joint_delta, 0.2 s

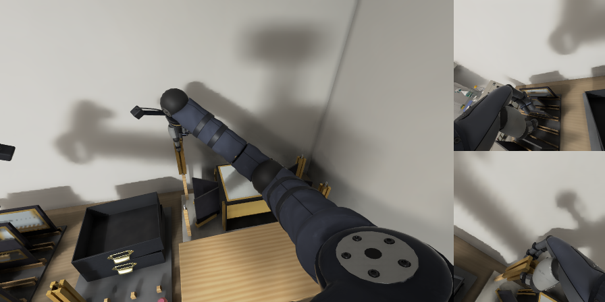R joints 60 34 -32 82 25 -98 46, 670 -346 293, 0 1 -100, 85 -53 0, 22, tips 16 27 124, 23 64 126, 7 64 125, -10 43 56, -22 41 51. L joints 95 26 -91 77 59 -71 61, 702 126 309, 5 2 -100, -99 -10 -6, 17, tips 15 -31 125, 24 -63 126, 6 -63 126, -10 -40 66, -22 -39 59. Torso joints 759. Base. Head -43 35. Camera 115 -60 688, 60 -56 -57, -68 -73 0

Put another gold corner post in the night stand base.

R478501499504493516509485t503522493i498488496m499489496r500499501l501499501 L500500500500500500500499i500500500m500500500r500500500l500500500 B500500500
